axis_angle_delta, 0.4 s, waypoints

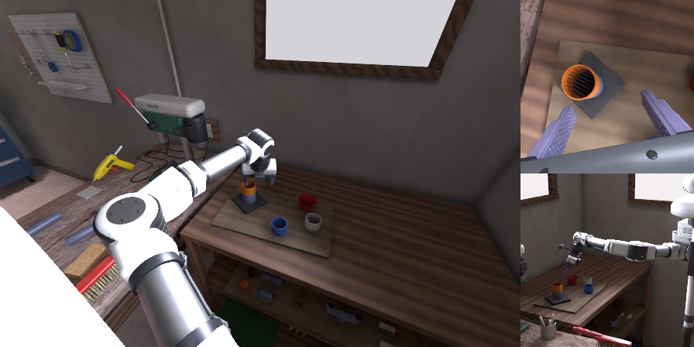R 761 379 151, 33 22 -92, 56 -83 0, 84. Base. Camera 244 47 619, 69 44 -57, 53 -85 0

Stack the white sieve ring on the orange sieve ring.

position: 0.8 -15.2 -1.1; rotation: 0.03 -0.01 -1.00 11.6
base: 0.0 0.0 0.0
